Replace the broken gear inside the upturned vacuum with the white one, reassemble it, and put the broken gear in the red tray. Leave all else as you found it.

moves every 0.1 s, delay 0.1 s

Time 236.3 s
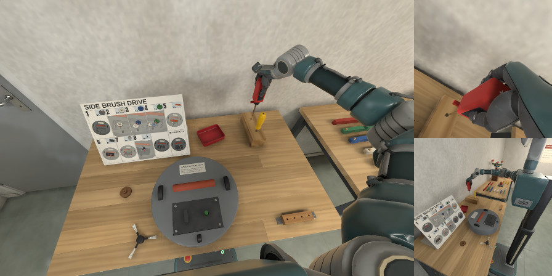C554 R563614396501600503488497599036t516520625i521571626m503572626r487564621l472565610e602560295

R499509499
R499507498
R499506498t500532490
R499503499
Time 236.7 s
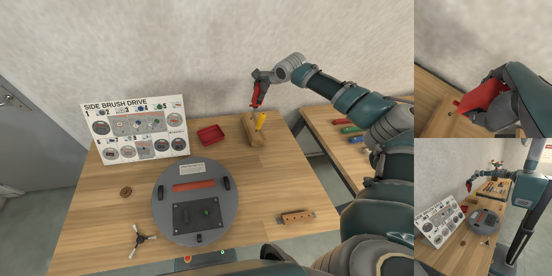C554 R563619396500600503487497599036t516520625i521571626m503572626r487564621l472565610e602563296

hold
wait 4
R499497498
hold
hold
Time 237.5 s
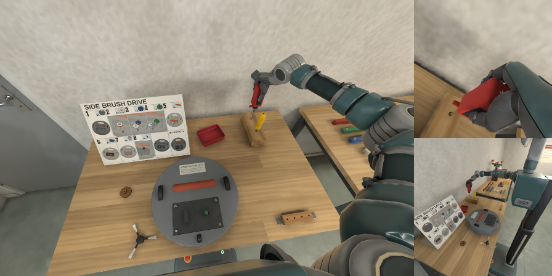C554 R563620396500600503487497599036t516520625i521571626m503572626r487564621l472565610e602563296

R499498498
hold
R499500498
R499512498
R499525498
R499532498
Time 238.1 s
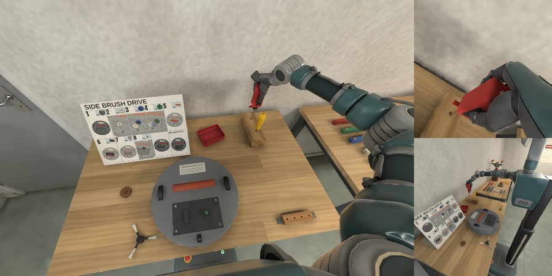C554 R563621396500600503487497599036t516520625i521571626m503572626r487564621l472565610e602564296

R498530499t500525494i499486497m501492498r500497499
R499518498t500508498i500495499m500497499r500499500e496504503
R499505498t500499500i500501500m500501500r500501500l500501500e498500502
Rt500499500i500501500r500502500l500502500
